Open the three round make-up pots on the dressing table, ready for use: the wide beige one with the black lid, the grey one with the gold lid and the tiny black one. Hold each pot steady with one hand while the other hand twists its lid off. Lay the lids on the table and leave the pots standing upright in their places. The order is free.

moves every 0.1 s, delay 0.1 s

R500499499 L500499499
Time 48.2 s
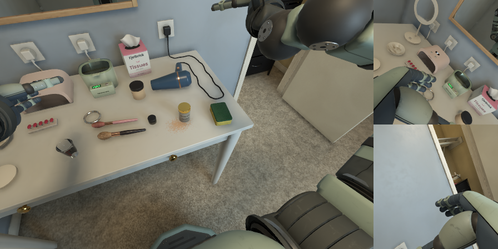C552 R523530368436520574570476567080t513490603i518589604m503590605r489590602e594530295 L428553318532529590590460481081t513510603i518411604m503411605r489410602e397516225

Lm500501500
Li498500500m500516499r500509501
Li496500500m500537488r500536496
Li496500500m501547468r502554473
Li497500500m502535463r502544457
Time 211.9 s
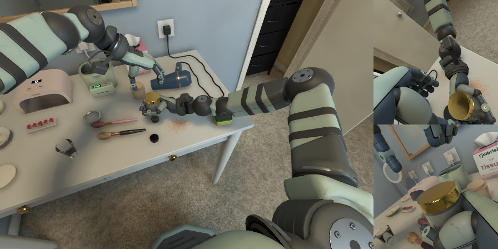C552 R462606349416519450449499586003t518530600i517551603m504540602r489545600e568562326 L469582353500600500405500468062t513498604i517423605m503424605r489423602e429529276

Lt500510499i502490499m502490500r501535481
Lt500510499i502493500m502489500r502538462
Li501495500r502523461
Li501497499r501508476
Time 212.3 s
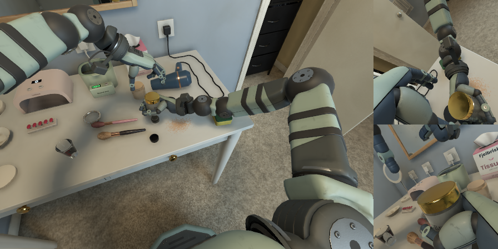C552 R462606349416519450449499586003t518530600i517551603m504540602r489545600e568562326 L469582353500600500405500468081t513508604i519414605m505414606r490459583e429529276

hold
Lr500500495
Rt501518494i499489497 Lt500493501i500501500m500502500
Rt500515496i500491498m499498499r500500501 Lt500491501i500504500m500505500
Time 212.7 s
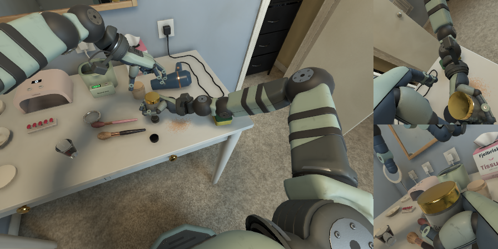C552 R462606349416519450449499586003t518530600i517551603m504540602r489545600e568562326 L469582353500600500405500468081t513510603i520414605m505411605r491466557e429529276

R500499498t500513497i500493499m499499500 Lt500492501i500507500m500509500
Rt500513497i500493499m499500500 Lt500494500i500507499m500510500
Rt501513497m500501500 Lt500495500m500505500
Rt501513497i500492498 Lt500496500i500498499m500505500
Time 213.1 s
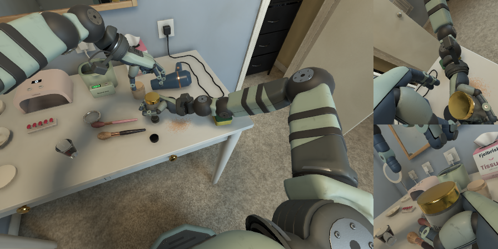C552 R462606349416519450449499586007t518527601i517553604m503541602r489546601e568562326 L469582353500600500405500468065t513500604i520424606m505421605r491466555e429529276

Rt501512497i500492498 Lt500498500i500498500m500500499
Lt500494501i500502500m500503500
Ri499493498 L500501499t500499500i500501500
L500504499t500501500m500501500
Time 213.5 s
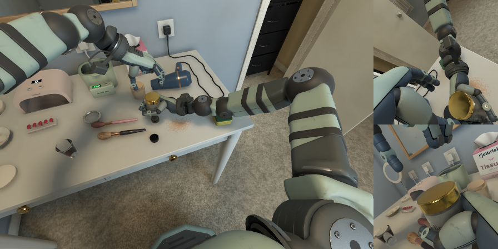C552 R462606349416519450449499586008t518527601i518553604m503542602r489546601e568562326 L469582353500600500405500468059t513495605i520424606m505423605r491466555e429529276

Rt500511498 L501509499i501500500
R500499499501500499500i500493499 L502516500t500501500
R500499499501500498500i500494499 L502521500
R500499500502500498500 L502522499
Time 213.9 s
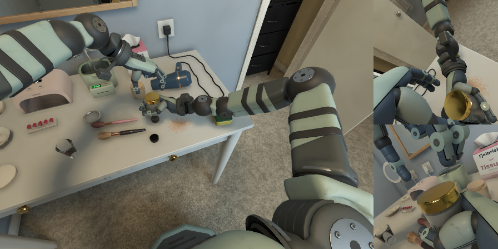C552 R462606349416521450449499586009t518526602i517553604m503542602r489546601e568562326 L470589354500600500405500468060t513497605i520424606m505424605r491466555e430531278

R500500499 L501518499i499500500
R500500499501500499500 L500512498
L499507498
hold
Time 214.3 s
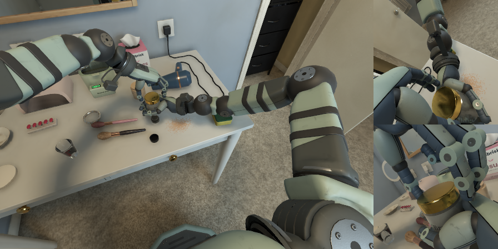C552 R462607349416522450449499586009t518526602i517553604m503542602r489546601e568561326 L470594354500600500405500468060t513497605i520424606m505424605r491466555e430533279

hold
Lm500501500
Rt501512497m500500501 Lt500496500i500503500m500504500
Li500504500m500505500
Lt500496500m500505500
